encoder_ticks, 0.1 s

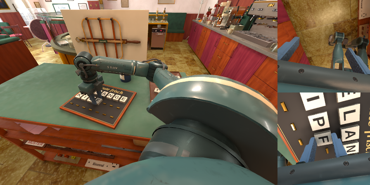R joints 69 50 -63 97 -102 101 28, 481 -269 35, 1 1 -100, 24 -97 0, 36. L joints 4 111 16 124 119 -94 37, 307 351 190, 0 0 -100, 0 -100 0, 110. Torso joints 265. Base. Head -55 40. Camera 75 -68 412, 44 -63 -64, -82 -57 0
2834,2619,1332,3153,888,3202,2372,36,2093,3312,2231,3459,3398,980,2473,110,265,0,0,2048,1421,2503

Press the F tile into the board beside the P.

2839,2616,1330,3148,894,3212,2372,51,2095,3314,2233,3456,3402,977,2472,110,264,0,0,2048,1421,2503
